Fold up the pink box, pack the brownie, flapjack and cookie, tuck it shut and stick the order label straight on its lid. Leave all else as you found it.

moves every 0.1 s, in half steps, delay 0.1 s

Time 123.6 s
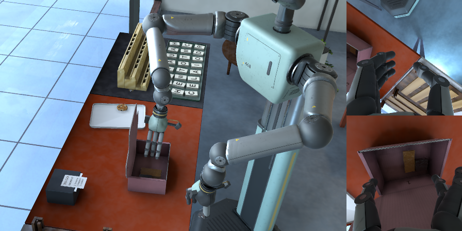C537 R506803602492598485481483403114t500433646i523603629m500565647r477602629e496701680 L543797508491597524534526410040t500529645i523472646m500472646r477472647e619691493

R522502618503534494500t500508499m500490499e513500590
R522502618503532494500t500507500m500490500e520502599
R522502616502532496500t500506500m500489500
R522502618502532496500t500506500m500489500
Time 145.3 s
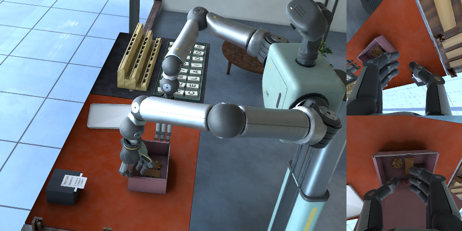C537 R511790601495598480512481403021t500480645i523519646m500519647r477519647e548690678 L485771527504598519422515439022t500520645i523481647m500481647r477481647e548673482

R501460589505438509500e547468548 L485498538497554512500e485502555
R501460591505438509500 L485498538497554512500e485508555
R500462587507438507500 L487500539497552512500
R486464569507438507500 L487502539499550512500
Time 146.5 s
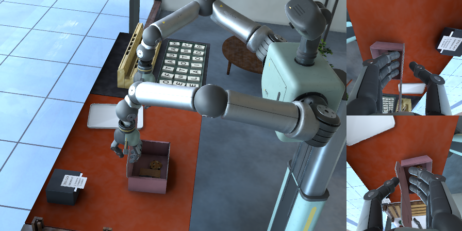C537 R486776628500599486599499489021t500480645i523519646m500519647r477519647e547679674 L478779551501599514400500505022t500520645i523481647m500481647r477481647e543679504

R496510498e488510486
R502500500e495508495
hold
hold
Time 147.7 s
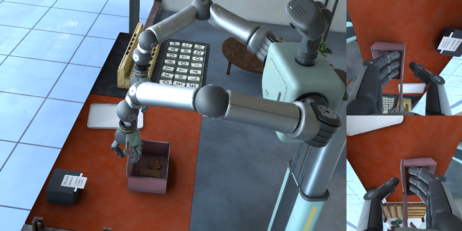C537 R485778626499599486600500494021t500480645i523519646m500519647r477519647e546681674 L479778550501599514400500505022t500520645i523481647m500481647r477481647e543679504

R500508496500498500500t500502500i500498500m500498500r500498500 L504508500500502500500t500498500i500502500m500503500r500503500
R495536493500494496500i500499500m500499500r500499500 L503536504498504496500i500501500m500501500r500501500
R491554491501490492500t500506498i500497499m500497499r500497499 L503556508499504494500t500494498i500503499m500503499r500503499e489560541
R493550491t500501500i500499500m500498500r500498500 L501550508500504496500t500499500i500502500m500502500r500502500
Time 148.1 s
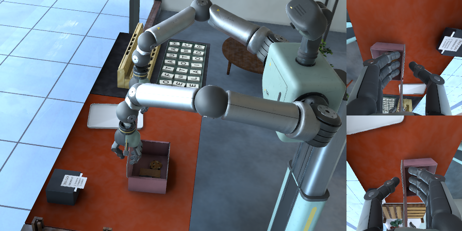C537 R484785626503599486600497498018t500482644i523517646m500517646r477517646e543684670 L479785552504599513400503507018t500518645i523482646m500483647r477483647e541685508

R497530492t500504500i500496500m500496500r500496500 L502532502t500496500i500505500m500505500r500505500
R505512495t500503501m500496501r500496501 L506512499500500500500t500497501
Ri500496500m500496500r500496500 Lt500496501i500505500m500505500r500505500
Rt500504500i500496500m500495500r500495500 Lt500496500i500505500m500505500r500505500
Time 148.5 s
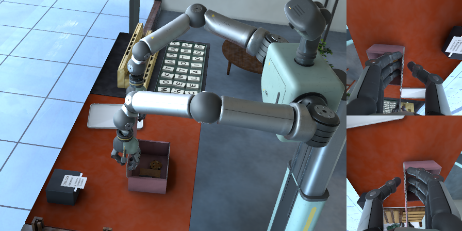C537 R483790625504599486600496499011t500485645i523514646m500514647r477514647e542686668 L479790552505599513400504508011t500515645i523486646m500487647r477487647e541688509

Rt500505500i500496500m500495500r500495500 Lt500495500i500505500m500505500r500505500
Rt500505500i500496500m500495500r500495500 Lt500495500i500505500m500505500r500505500
Rt500505500i500496500m500495500r500495500 Lt500495500i500505500m500505500r500505500
Rt500505500i500496500m500495500r500495500 Lt500497500i500505500m500502500r500502500
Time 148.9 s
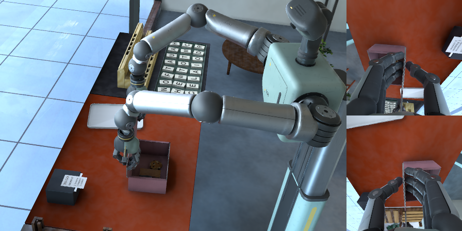C537 R483789625503599486600496499001t500490645i523509646m500508647r477508647e542686668 L479790552505599513400504508000t500510645i523492647m500492647r477492647e541688509

Rt500499500i500495500m500499500 Lt500494497i500502498m500503498r500503498
Rt500506497i500498499m500497498r500497498 Lt500488494i500504497m500506497r500506497
Rt500512494i500496498m500494497r500495497 Lt500484491i500507496m500508496r500508496
Rt500517491i500494496m500492496r500493496 Lt500485492
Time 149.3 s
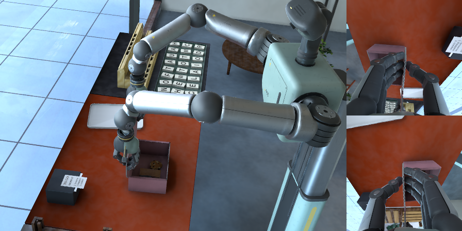C537 R483789625503599486600496499000t500490645i523508647m500507647r477506647e542686668 L479790552505599513400504508000t500509645i523493646m500493647r477493646e541688509

R506496497500506500500 L506498499500494500500i500508497m500509497r500508497
R513496495500526496500i500493497 L514496498500476496500
R521496494499542494500t500515493m500492497 L522496499501458492500m500509496
R523498493499550492500r500492497 L526498501499450492500
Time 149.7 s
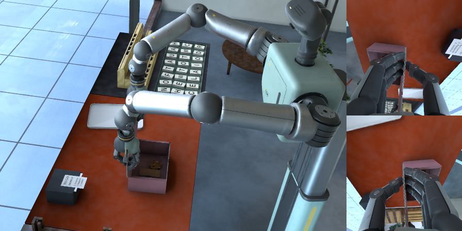C537 R484789624504599486599494487000t500491644i523507646m500507646r477506646e543688670 L480790552505599514400506496000t500509644i523494646m500493647r477493647e541689507

R523498491499552494500 L526500503501450492500r500509496
R526498489497550496500e512508520 L528500505503450494500
R526498487494550497500i500496498r500490495 L529500508504450497500
R528498485494552499500 L531502508506450499500i500505498r500510496
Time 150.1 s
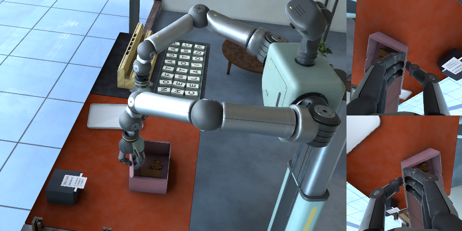C537 R489789623502598483587490451000t500491644i523506646m500507647r477507647e546690676 L485790553504599516409510459000t500509644i523495646m500494646r477493647e541691498

R528500481494550501500 L531504508508450501500
R526500481492550503500 L531504512510450501500
R524502481489550505500 L529506512512452503500
R524504481487550506500 L529508514513452506500
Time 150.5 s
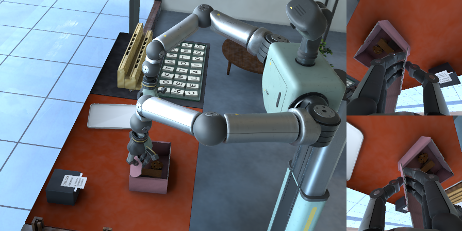C537 R494790620494597478562487423000t500491644i523507646m500507647r477507646e552694684 L490790556496597522430513430000t500509644i523494646m500494646r477493647e543696486

R525506479485548508500 L529510514515454506500
R525506479485546510500 L528512516517456510500
R525510479482544514500e533520530 L528516516519456512500e517538456
R525512479480544518500i500493498m500491496r500492497 L526518515522456515500e519536456
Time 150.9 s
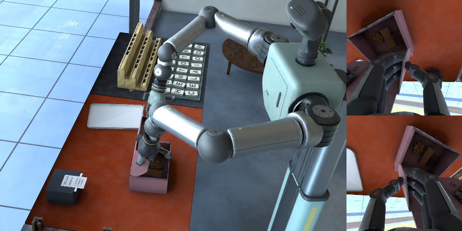C537 R499792616476593472529480407000t500491644i523508646m500507647r477506646e560698691 L496792559479593530461520410000t500508644i523493646m500493646r477493647e547702475

R527514479479542522500 L527520513524460519500e523544457
R529520479479534528500 L529526514525466525500t500486494i500508496
R528524481480526532500 L529530512525474529500
R532530486483514536500 L532536506522486535500
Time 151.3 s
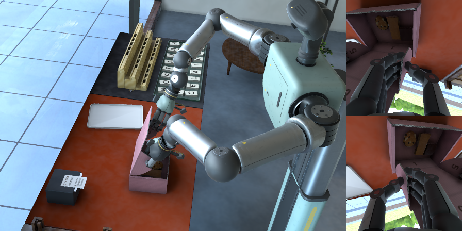C537 R504795612455583468510470405000t500491644i523509647m500507647r477506646e570705698 L501795562458583536479530407000t500508644i523492647m500493647r477494647e553713465

R529530489489504539500i500491496e556558523 L530538504518498536500
R529534493493498539500e549564514 L528540501512504538500e555582460
R527536497497492540500e536566502 L526542499507508539500t500487494i500511495r500507496e560592471
R524540499503490543500e523574491 L525544497503510541500e558592485
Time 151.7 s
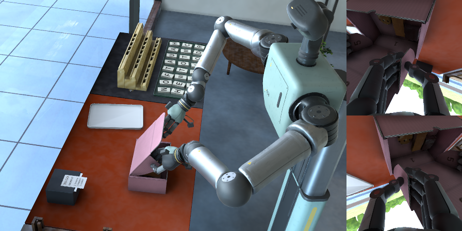C537 R509801611433565465514465407000t500491644i523509647m500507647r477505646e580718702 L506801563437565543474535410000t500508644i523491647m500493647r477495646e565729456

R522544499507492545500e511586477 L523548497501508544500e554596505
R520542500507492543500 L521546496499506544500e542586519
R514526500507494529500 L515532496496504530500
R506508497
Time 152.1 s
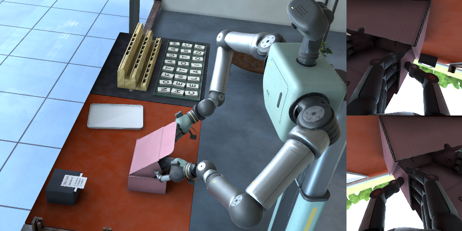C537 R513809612418544464527474407000t500492644i523509647m500507647r477506647e582733698 L510809562423544546462526411000t500508644i523491647m500493647r477494646e573745458

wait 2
Rt500510495i500492496m500493496r500494497
Rt500504499i500497499m500497499r500498499
Rt500499500i500501500m500501500r500501500
hold
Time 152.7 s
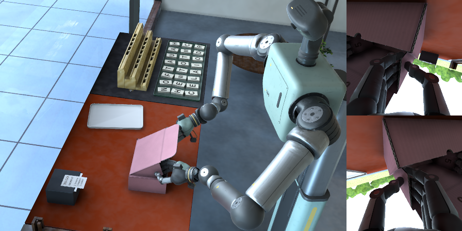C537 R513809612417542464528475407001t500490645i523510648m500508647r477507647e582733697 L510809562422542545462525411000t500508644i523492647m500493647r477494646e573745458

Rt500499500i500501500m500501500r500501500
Rr500501500
Rt500498500i500503500m500503500r500503500
Rt500493500i500506500m500507500r500508500
Rt500490499i500506499m500508499r500509499
Rt500490499r500507500
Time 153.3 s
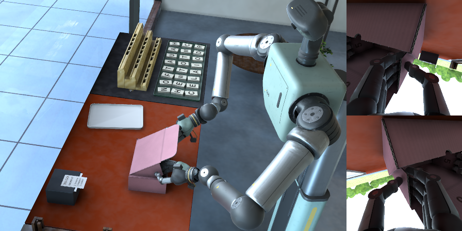C537 R513809611417542463529476407010t500485645i523514647m500513647r477512647e582733697 L510810562422542546461524411000t500508644i523492647m500493647r477494646e573746458

hold
Rt500496500m500501500 Lt500488495i500512495m500510496r500508497
R506496501t500501501
R530484500504498500500t500503501
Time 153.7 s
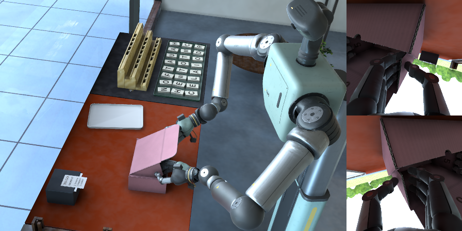C537 R513809611417542463529476407022t500477644i523517647m500517646r477517647e582733697 L510810562422542546461524411000t500508644i523493647m500493647r477493647e573746458

R554472505506496501500t500499500i500505500m500505500r500505500
R549474524506496501500t500494500i500508500m500508500r500508500
R534484549t500490500i500511500m500511500r500511500
R520490565500498500500t500489500i500511500m500511500r500511500
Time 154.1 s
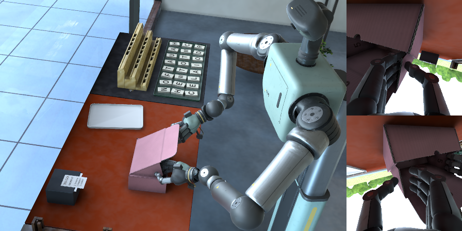C537 R521805615418544463531479407029t500475645i523522647m500522647r477522647e588727703 L510810562422542546461524411000t500508644i523493647m500493647r477492647e573746459

R512492566500498496500t500488500i500512500m500512500r500512500
R491486543500494482500t500490500i500510500m500511500r500511500
R474478515498490468500i500507500m500507500r500507500
R468474502497490459500
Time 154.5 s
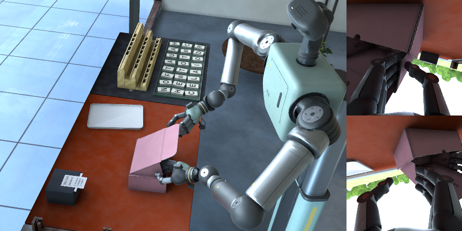C537 R521802626426553459533475409056t500462645i523536647m500537647r477537647e596714709 L510810562422542546461524411000t500508644i523493647m500493647r477492647e573746459

R464474502497488455500 Lt500488495i500509495m500510495r500510495
R463474504499488456500
R461472505500486452500
R455470503499484445500
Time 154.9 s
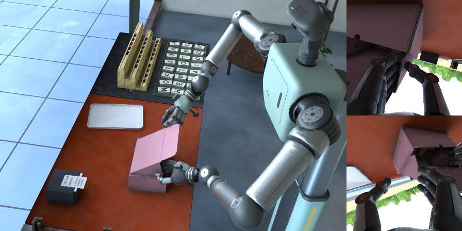C537 R513797626451573452531464412059t500461645i523538647m500538647r477538647e594707709 L510810562422542546461524411000t500508644i523493646m500493647r477492647e573746459

R447466502497484439500e395496465
R443466501498484437500
R442468493499482441500
R447476475500480448500
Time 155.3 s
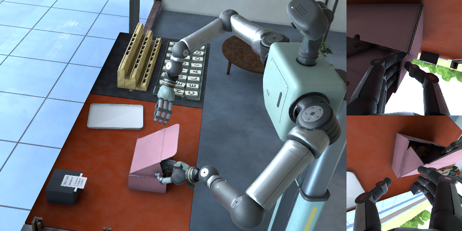C537 R504792628487585448523452415059t500461645i523538647m500538647r477538647e571706699 L510810562422542546461524411000t500508644i523493646m500493647r477492647e573745459

R448486447499478460500
R454506412498476480500
R459520390499476494500
R463524387498476500500
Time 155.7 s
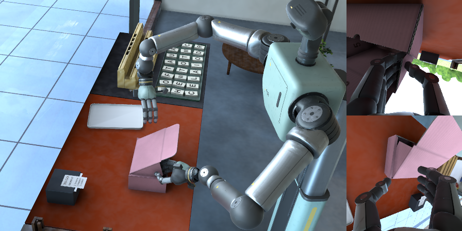C537 R492792611518584448526445420059t500461645i523538647m500538647r477538647e546707676 L510810562422542546461524411000t500508644i523494646m500493647r477492647e573745459

R466532395498478502500
R474552418498482500500
R482556447500488500500
R493532475500494502500
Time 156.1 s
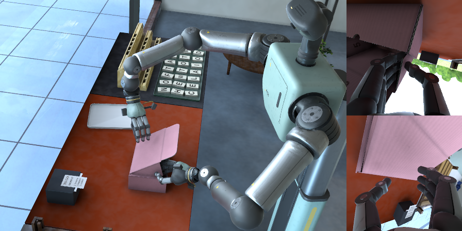C537 R487800594525583450536444425059t500461645i523538647m500538647r477538647e535712653 L510810562422542546461524411000t500508644i523494646m500493647r477492647e573745459

R501508494
Lt500489495i500508496r500512494
hold
hold
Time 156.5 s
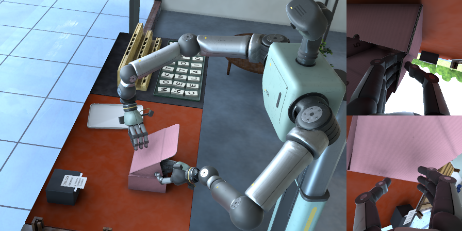C537 R486803593525583450537444426059t500461645i523538647m500538647r477538647e535713652 L510810562422542546461524411000t500508644i523494646m500493647r477492647e573745459

hold
R502498500
hold
R504498500
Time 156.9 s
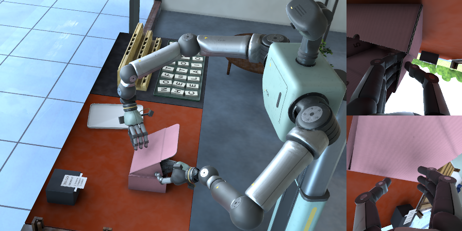C537 R486803593525583450537444426059t500461645i523538647m500538647r477538647e535713652 L510810562422542546461524411000t500508644i523494646m500493647r477492647e573745459

hold
hold
R505508505500502500500
R507518509
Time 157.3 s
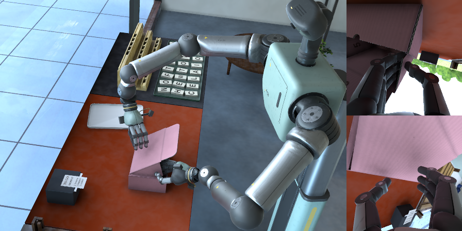C537 R486805593525583450537444426059t500461645i523538647m500538647r477538647e535713652 L510810562422542546461524411000t500508644i523494646m500493647r477492647e573745459

R507520509500502500500
R505514505
R506512503
R506514501
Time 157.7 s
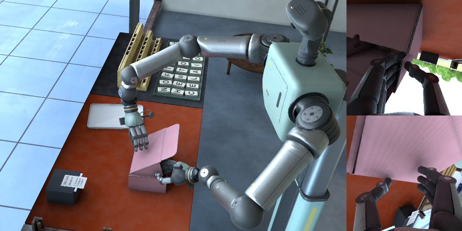C537 R486807595524583450536444425056t500464644i523538647m500538647r477538647e535715653 L510810562422542546461524411000t500508644i523494646m500493647r477492647e573745459

R506518499t500496501
R508518497t500494501
R510518497t500492502
Rt500490502
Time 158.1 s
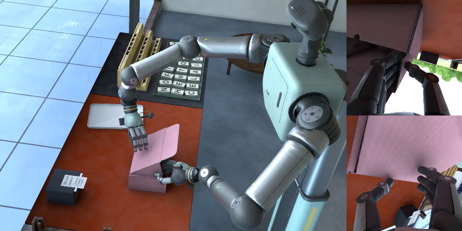C537 R485808595523584450537445425053t500467644i523538647m500538647r477538647e535715652 L510810562422542546461524411000t500508644i523494646m500493647r477492647e573745459

Rt500488502
Rt500487502
Rt500486502 Lt500492497i500506497m500508496r500509496
Rt500484502 Lt500497499i500502499m500503499r500503499
Rt500483502 Lt500501500i500499500m500499500r500499500
Rt500483502
Rt500482502 Lt500501500i500499500m500499500
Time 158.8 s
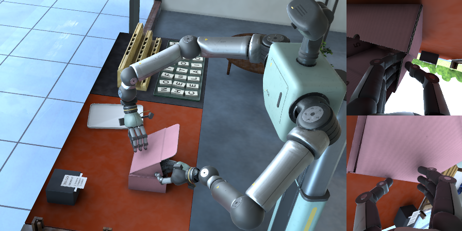C537 R485807594523584450537445425055t500464644i523538647m500538647r477538647e535715652 L510810562422542546461524411001t500510644i523492646m500491647r477490647e573745459

Rt500482502 Li500499500r500499500
R510514499t500486501 Lt500503500i500497500m500497500r500497500
Lt500507499i500493500m500493499r500493499
Lt500510499i500492500m500492499
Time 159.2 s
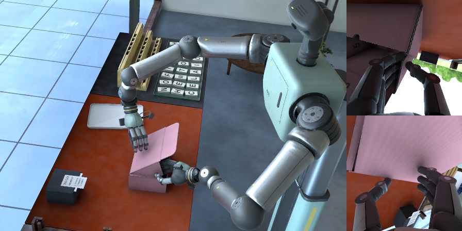C537 R486808594523584450537445425059t500461645i523538647m500538647r477538647e535715652 L510810562422542546461524411007t500513644i523489646m500489647r477487647e573745459

Lt500507501m500494500
Lt500503501
Lt500500501
Rt500486501 L506496501
Rt500486500 L528484499496504502500
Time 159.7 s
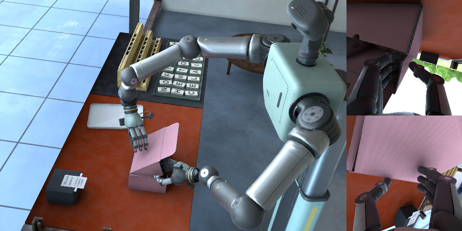C537 R486808594523584450537445425059t500461645i523538647m500538647r477538647e535715652 L510810562422542546461524411019t500519645i523484646m500483647r477483646e573745459

Ri500501500 L549472492494508501500t500502500i500497500m500498500r500498500
L542474471496508502500t500506500i500494500m500494500r500495500
L524482451498504500500t500509500i500491500m500491500r500491500
Rt500487501 L510492435498502500500t500511500i500489500m500489500r500489500
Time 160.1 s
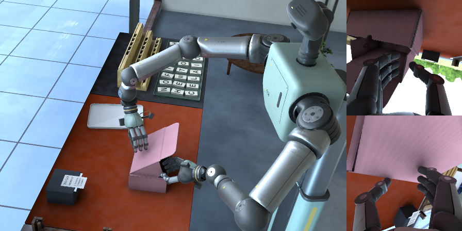C537 R486808594523584450537445425059t500461645i523538647m500538647r477538647e535715652 L518805558424543548457521412025t500522645i523480646m500480647r477480646e578741450

L502492434498502498500t500501500i500499500m500499500r500499500e524456451
Rt500488501 L498472466498504484500t500501500i500499500m500499500r500499500e499432460
Re500504496 L495448505498508469500t500503500i500497500m500497500r500497500e469408476
L495436522494510463500t500508500i500492500m500493500r500492500e455396492
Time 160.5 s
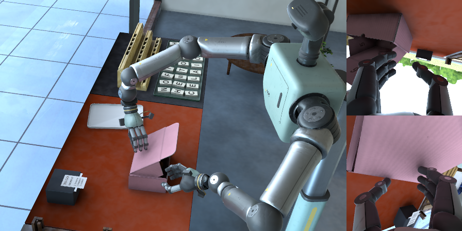C537 R486808594523584450537445425059t500460645i523538647m500538647r477538647e535714652 L519801548429550550456523413035t500527645i523475646m500474647r477474646e578728442

Rt500489501 L497436524493510461500t500510500i500490500m500490500r500490500
L495432522491510461500t500512500i500489500m500489500r500489500
L493432521491510459500t500512500i500489500m500488500r500489500
L493432525491508459500t500513500i500488500m500488500r500488500
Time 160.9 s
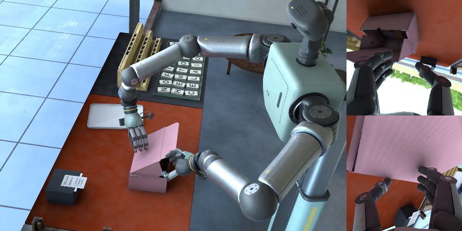C537 R486808594523584450537445425059t500461645i523539646m500538647r477538647e535714652 L518788553450569552456531416056t500538645i523463646m500464647r477463646e569708444

L496436552493508461500t500513499i500488500m500483499r500488500e433420570
Rt500490500 L502444587494508467500t500513500i500488500m500477499r500488500
L506466620496504481500t500512500i500488500m500471498r500489500
Rt500505500i500498501m500498500r500498500 L509490638t500513500i500489500m500471497r500489500
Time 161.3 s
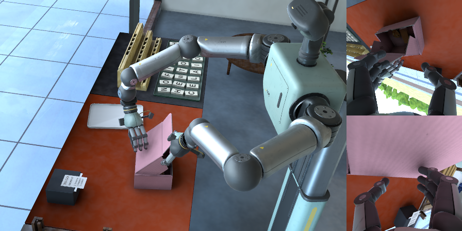C537 R486809594525583449535444425068t500452645i523539646m500538647r477538647e535715651 L519776568473582551459538417092t500554645i523447647m500444646r477447647e554695461

Rt500516499i500495500m500495499r500495499 L515504641t500511500i500490500m500478497r500490500e436506629
Rt500522497i500491499m500492499r500492499 L525506628m500496501e451506621
Rt500519497i500492499m500493499r500493499 L537524575m500508503r500495500e473516575
Rt500496501i500504501m500505501r500505501 L545544524m500511503
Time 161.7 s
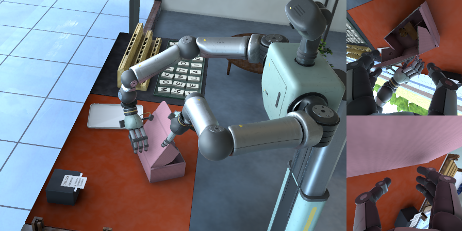C537 R486810595524583449536444426043t500470643i523532646m500531646r477531646e535715652 L523779593474582550460538417117t500563645i523437647m500429645r477438647e544697484

Rt500490502m500507501r500507501 L549556498m500508502r500497500
L545562491m500510502r500497499
Rt500495500i500502500 L539566497m500510502
L532570500m500512502e503546510
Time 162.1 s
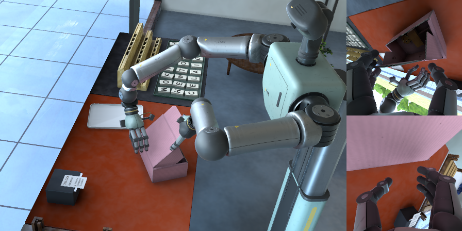C537 R487810594524583450536444425058t500461645i523538647m500537647r477537647e535715652 L532790594473581551460539417117t500565645i523437647m500431645r477437647e544707485

L528572501t500499500m500507502r500499500e503544510
L524574501t500492502i500503501r500503501
L520574500t500491502i500504501m500506502r500504501
L514572500t500492502m500506502r500504501
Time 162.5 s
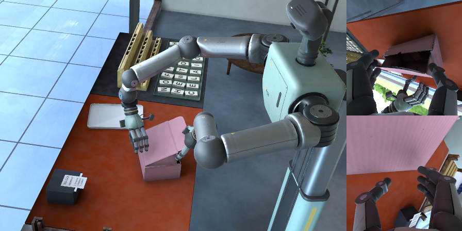C537 R486810595524583450536444425059t500461645i523538647m500538647r477537647e535715652 L537804595473582551460539417112t500563646i523438647m500434646r477438647e545717487

L508570499t500503499i500498499m500503500r500499500e508542513
L512590499t500506499m500504500r500499500
R496502502 L496502502500500498500t500509499m500506500
L496496503505500493500t500512500m500507501
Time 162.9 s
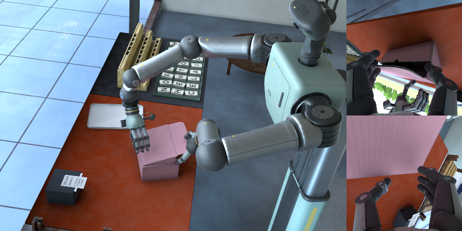C537 R488809594524583450536444425059t500461645i523538647m500538647r477538647e535715651 L539809594467582546458531415105t500557644i523438647m500434646r477435646e545719492

L485488506t500512500m500502501r500502501
R500498502
Lt500501500
Lr500503500
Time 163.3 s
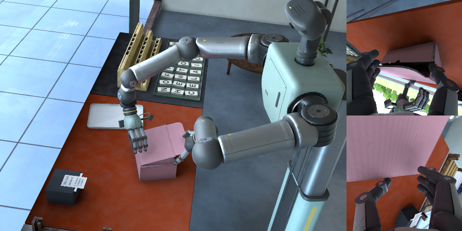C537 R486810595524583450536444425059t500461645i523538647m500538647r477538647e535715652 L536807596468582548459533415112t500567645i523437647m500437647r477436647e544718490

L506498497t500499500
Lr500502500
L500500498
Lt500498501
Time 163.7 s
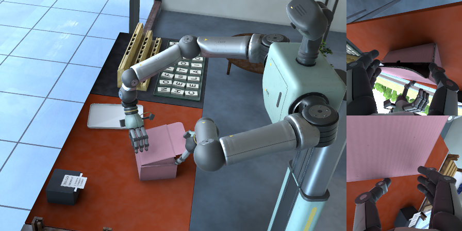C537 R486809595524583450536444425059t500460645i523538647m500538647r477538647e535715652 L537807595469582549459535416111t500567644i523437647m500438647r477438647e545718489

R502494498 Lm500499500
R500478498 Lt500497501
R500466504500496500500 Lr500500501
R509472527500482500500
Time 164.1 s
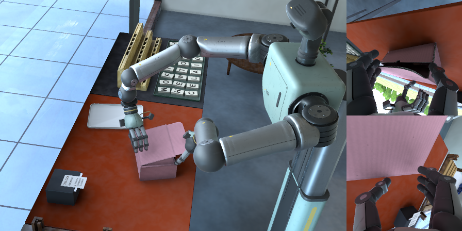C537 R486807595524583450536444426059t500460645i523538647m500538647r477538647e535713652 L537807595469581549459535416112t500567645i523437647m500437647r477438647e545719489

R516482548500468500500 Lt500496501
R517488557500464500500
R515494546500470500500
R511512526502484500500 Lr500501499
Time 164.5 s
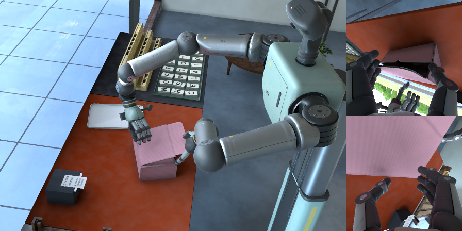C537 R488803605535583456552444435059t500460645i523538647m500538647r477538647e532708646 L537807595469581549459535416111t500566645i523437647m500437647r477437647e545719489

R507526509 Lt500496500
R506530499
R504522498
Lt500497501
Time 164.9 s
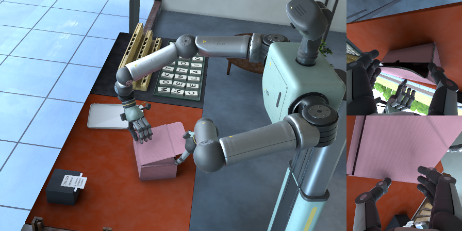C537 R488808608536583458555445437056t500464644i523538647m500538647r477538647e532711643 L537807595469582549459535416110t500564645i523437647m500437647r477438646e545719489

Rt500494501 Lr500499500
R511512493t500493502
Rt500491502
Rt500490502 L502494498
Rt500489502 L502474496
